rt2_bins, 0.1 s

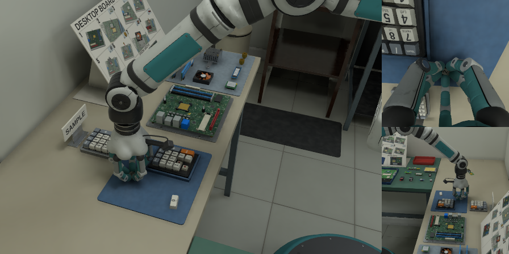R 652 311 18, 0 0 -100, 62 78 0, 14, tips 0 -15 146, 15 -5 145, 9 12 147, -9 12 146, -14 -5 146. Camera 206 845 749, 36 -68 -64, -87 -49 3

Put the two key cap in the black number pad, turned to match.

0 128 128 128 128 128 128 255 128 128 128 128 128 128 128 128 128 128 128 128 128 128 128
